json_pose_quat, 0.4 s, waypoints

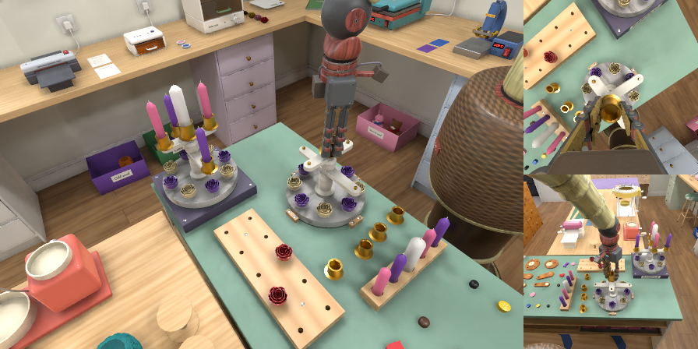R 500 247 191, 1 0 -100, 31 -95 0, 36. Camera 468 812 639, 25 -67 -70, -96 -28 -7
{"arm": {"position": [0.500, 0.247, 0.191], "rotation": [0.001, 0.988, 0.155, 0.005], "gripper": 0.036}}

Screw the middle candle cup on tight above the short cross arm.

{"arm": {"position": [0.498, 0.247, 0.191], "rotation": [-0.003, 0.961, -0.276, 0.002], "gripper": 0.027}}
